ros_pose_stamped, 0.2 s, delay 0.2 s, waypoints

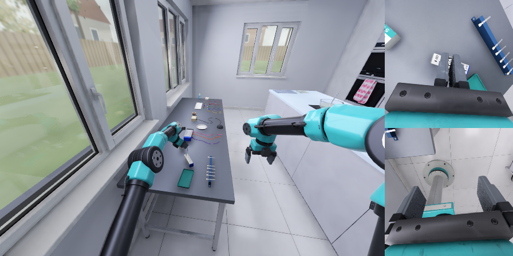R 575 -282 1079, 0 0 -100, 0 -100 0, 94. L 892 107 912, 30 -61 -74, -79 -59 17, 6. Camera 61 5 1528, 87 5 -48, 6 -100 0
right_pose: {position: {x: 0.5754, y: -0.2818, z: 1.0792}, orientation: {x: -1.000, y: 0.000, z: 0.000, w: 0.001}}
right_gripper: {position: 0.0940}
left_pose: {position: {x: 0.8917, y: 0.1074, z: 0.9117}, orientation: {x: 0.848, y: -0.387, z: 0.280, w: 0.229}}
left_gripper: {position: 0.0063}

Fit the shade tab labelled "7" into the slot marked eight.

right_pose: {position: {x: 0.5754, y: -0.2818, z: 1.0791}, orientation: {x: -1.000, y: 0.000, z: 0.000, w: 0.001}}
left_pose: {position: {x: 0.8954, y: 0.1222, z: 0.8895}, orientation: {x: 0.793, y: -0.480, z: 0.317, w: 0.197}}
left_gripper: {position: 0.0003}
